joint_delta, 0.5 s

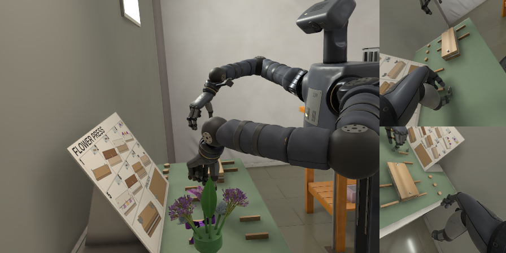R joints 126 65 -121 119 93 -50 18, 496 -227 147, 0 0 -100, 82 57 0, 69, tips 15 5 124, 24 89 126, 6 89 126, -10 41 66, -21 39 59. L joints 74 64 -77 110 98 -57 -26, 488 205 49, 0 0 -100, -39 92 0, 13, tips 15 -27 124, 15 -67 125, 6 -43 74, -10 -40 66, -21 -39 60. Torso joints 640. Base. Camera 486 1042 423, 5 -98 -21, -100 -3 -8

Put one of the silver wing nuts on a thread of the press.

R500500500500500500500499t500500500i500500500m500500500r500500499l500500500 L470499492492484528484501t500500500i500500500m500500501r500500500l500500500 B500500500
